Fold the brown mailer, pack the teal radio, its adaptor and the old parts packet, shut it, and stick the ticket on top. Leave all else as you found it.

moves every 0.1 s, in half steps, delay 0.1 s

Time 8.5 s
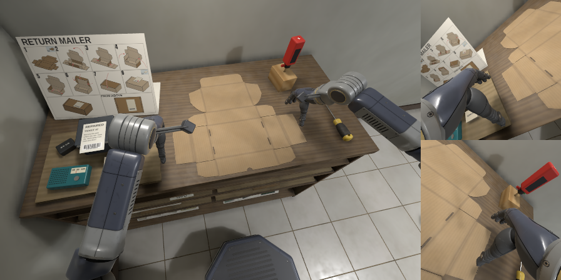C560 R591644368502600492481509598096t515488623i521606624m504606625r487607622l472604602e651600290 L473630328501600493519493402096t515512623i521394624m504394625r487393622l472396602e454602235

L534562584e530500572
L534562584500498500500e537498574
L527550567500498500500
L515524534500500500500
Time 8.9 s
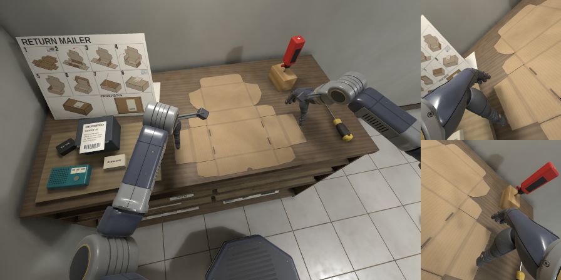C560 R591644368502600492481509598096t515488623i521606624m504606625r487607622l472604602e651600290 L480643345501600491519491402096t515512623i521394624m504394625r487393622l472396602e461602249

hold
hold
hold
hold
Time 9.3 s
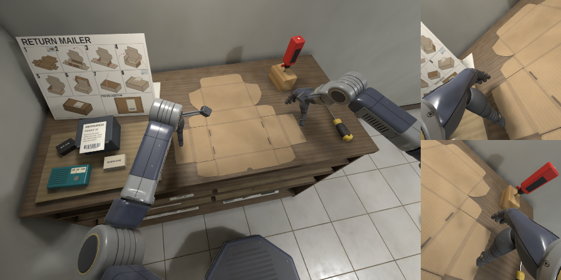C560 R591644368502600492481509598096t515488623i521606624m504606625r487607622l472604602e651600290 L480644346501600491519491402096t515512623i521394624m504394625r487393622l472396602e461602250

R500542497 L499542498
R500580497 L500580497
R500572497 L502572496
R500540497 L500540497
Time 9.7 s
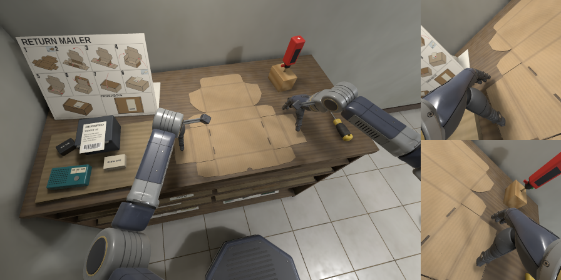C560 R591654368502600491481509598096t515488623i521606624m504606625r487607622l472604602e650604288 L480655346502600491519491402096t515512623i521394624m504394625r487393622l472396602e463606249

R499516496 L500516497
R501510494
hold
hold
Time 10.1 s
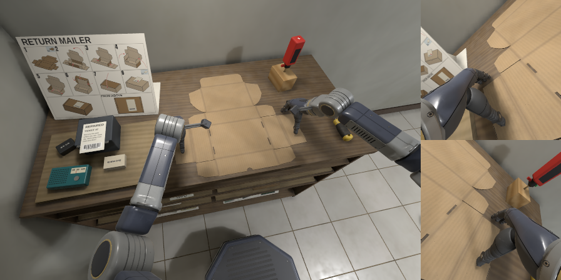C560 R591657368501600493481507598096t515488623i521606624m504607625r487607622l472604602e649606287 L480657346501600493519493402096t515512623i521394624m504394625r487393622l472396602e465608248

R503506490e504496502 L501504492
R504504482 L504504482e493500490
R507504472m501498501 L509502471m500501501
R512504462m501495502 L512502462
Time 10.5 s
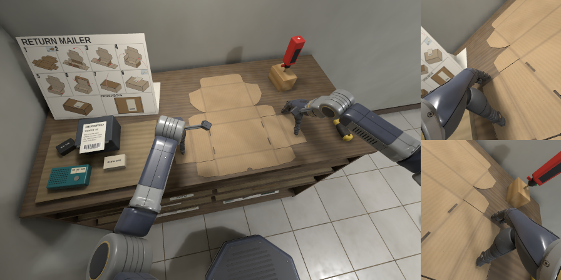C560 R592657365502600493481507598096t515488623i521606624m504611624r487607622l472604602e651606285 L481657344501600493519493402096t515512623i521394624m504390624r487393622l472396602e464608245

R516502454m500494502 L514502455m500505502
R518504450m500493502 L518502450m500506502
R519504444m500494501 L521502445
R522504442m500493501e526514461 L522502442m500506501e500518460
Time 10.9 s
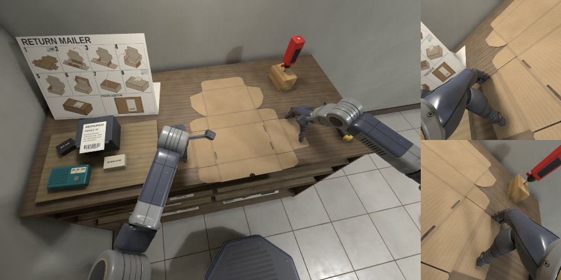C560 R595657357501600494481507598096t515488623i521606624m505609625r487607622l472604602e655609280 L484657335501600493519493402096t515512623i521394624m504391625r487393622l472396602e463612239

R522504439e526512458 L522504439e500516460
R522504439e523514456 L521504440e504518458
R520504443m499495501e519514459 L521502445m501505501e507518462
R519504449 L519502449e508516467
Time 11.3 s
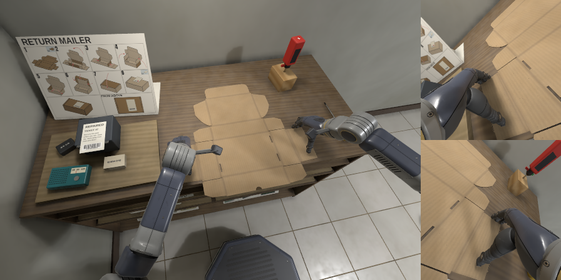C560 R599657345501600493481507598096t515488623i521606624m505606625r487607622l472604602e660613270 L488657324501600493519493402096t515512623i521394624m504393625r487393622l472396602e464616229

R516504458 L516502458e507512472
R512504466 L512502466m500504500e505508479
R507504480
Rm500496502 L503502490m500503500
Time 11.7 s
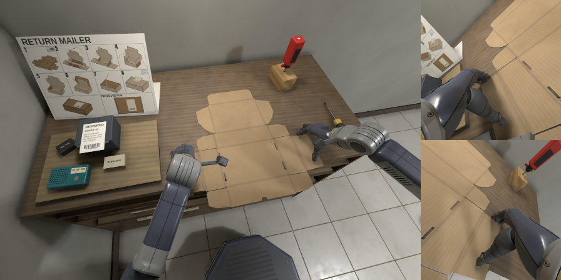C560 R602657338501600493481507598096t515488623i521606624m504606625r487607622l472604602e663616262 L491657316501600493519493402096t515512623i521394624m504395625r487393622l472396602e466619222

hold
Lm500502501
R501500494m500496501 L500498497m500502501
R492472489497496500500 L492478499502510499500
R479446481503490500500 L481460501506524501500m500501500
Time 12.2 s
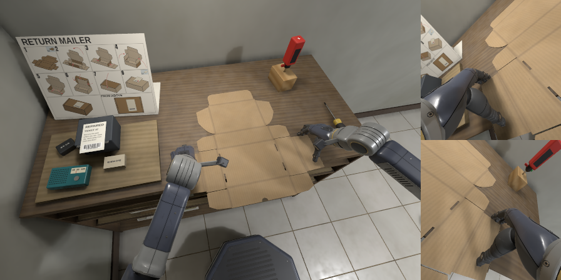C560 R602656337502600493481508598096t515488623i521606624m504604626r487607622l472604602e664615262 L491657316501600492518492402096t515512623i521394624m504396626r487393622l472396602e465619222

R452454465512482499500m500502499 L468466504511538502500m500498500
R427482452517474500500m500504499e492510496 L460486510516550501500
R417498447520470500500e487514492 L455498516517556500500m500498500
R418500449520470500500e485516493 L455500523517556500500
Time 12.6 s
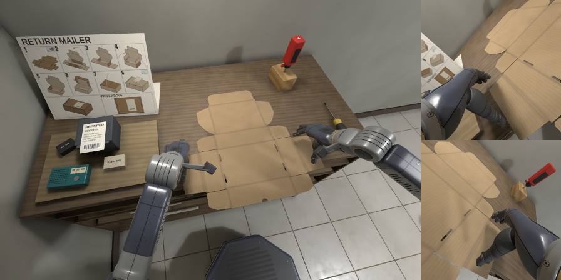C560 R590649329502600503466498594096t515488623i521606624m504605626r487607622l472604602e662617262 L484651318499600501486501401096t515512623i521394624m504395626r487393622l472396602e458613217

R417500451520468500500e480516497 L457498529518556501500
R417500451523468501500e478516501 L460498534518556501500
R417500451523468501500e478514507 L466496538518556501500
R417500454520470500500e473514510 L470494540517556503500
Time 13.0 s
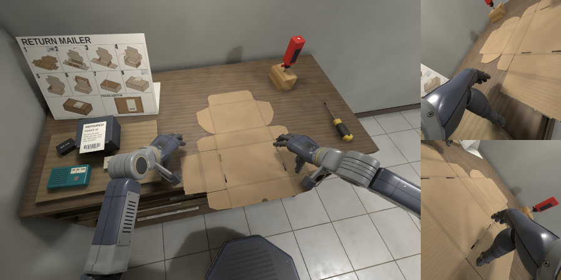C560 R574649321500598517447485584096t515488623i521606624m504606626r487607622l472604602e659619261 L475651324501599512451511413096t515512623i521394624m504394626r487393622l472396602e455608220

R418498456520470500500 L473492544517556503500
R417500457520468500500 L479492545518554501500
R417500457521468502500 L490494527513534501500
R423498462521472502500
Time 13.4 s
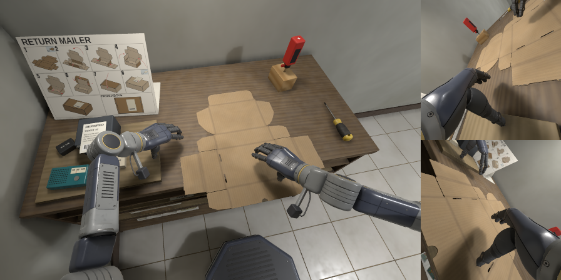C560 R555649312495595532429474566096t515488623i521606624m504606626r487607622l472604602e652622264 L470650334508597523420520443096t515512623i521394624m504394626r487393622l472396602e455603235

R454496474513482501500 L500498497
R486498488
R502500499
hold
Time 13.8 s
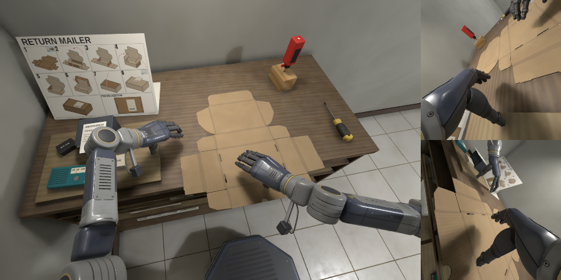C560 R544648307490591540421468552096t515488623i521606624m504606626r487607622l472604602e647624266 L469650336509597524418521447096t515512623i521394624m504394626r487393622l472396602e455603237

hold
hold
R503498498
L502496496
hold
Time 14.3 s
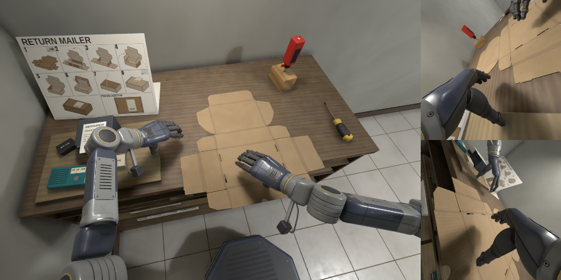C560 R544648307490591540421468553096t515488623i521606624m504606626r487607622l472604602e647624265 L469650336509597524418521447096t515512623i521394624m504394626r487393622l472396602e455603237

L503498498
hold
hold
Lt499489501i501493497m500512501r500509501l500508504
Lt498481502i502494497m499515501r499515503l497512506
